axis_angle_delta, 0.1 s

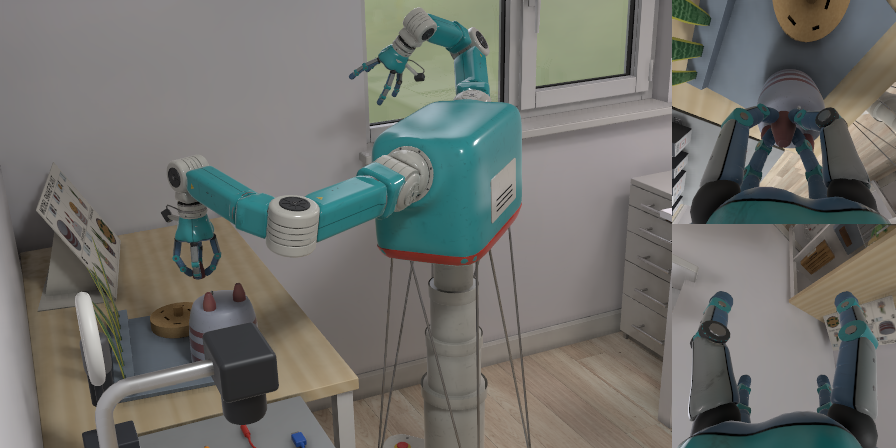R 329 -278 435, 64 1 -76, 53 72 46, 126, tips 0 -73 123, 72 0 123, 0 72 123, -72 0 123. L 375 524 202, 1 1 -100, 52 -86 -1, 20, tips 0 16 122, 17 0 122, 0 -17 122, -17 0 122. Base. Camera -674 1853 920, 44 -82 -35, -89 -46 -5

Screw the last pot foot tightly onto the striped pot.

right position: 0.0 0.0 0.0; thumb: 0.0 0.0 0.0; index: 0.0 0.0 0.0; middle: 0.0 0.0 0.0; ring: 0.0 0.0 0.0
left position: -1.5 -1.6 0.4; rotation: 0.00 0.00 1.00 6.5; gripper: 0.5; thumb: 0.0 -1.1 -0.6; index: -1.7 0.0 -0.9; middle: 0.0 1.8 -0.9; ring: 1.8 0.0 -0.9
base: 0.0 0.0 0.0
